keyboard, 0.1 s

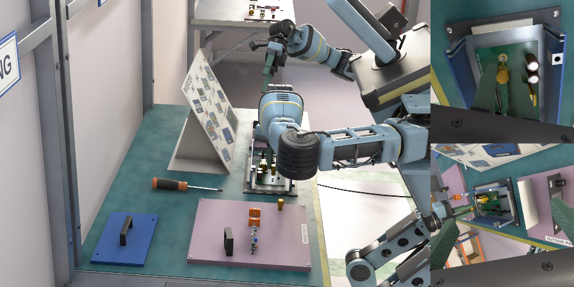R 187 699 2046, -29 65 -70, 5 74 67, 110. L 192 822 1665, 0 100 1, -90 0 44, 14. Base. Camera 877, 1 41 91, 100 -3 0

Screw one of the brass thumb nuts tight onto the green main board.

L> f1 x14
